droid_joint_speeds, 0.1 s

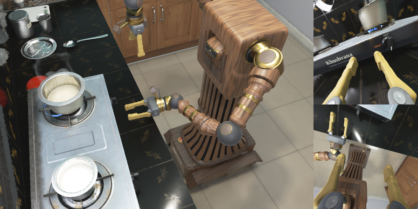R joints 149 -8 25 71 -7 -77 27, 494 -52 290, 0 0 -100, 0 -100 0, 100. L joints 62 35 87 107 148 -71 -86, 591 108 76, 100 -8 0, -8 -99 -11, 45. Torso joints 332. Camera 768 872 1049, -24 -60 -77, -93 37 0

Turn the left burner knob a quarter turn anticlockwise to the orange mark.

[0.00, 0.00, 0.00, 0.01, 0.00, 0.01, 0.00, 0.00, -0.04, 0.66, 0.07, 0.07, -0.21, 0.58, 0.43, 0.55, 0.002]
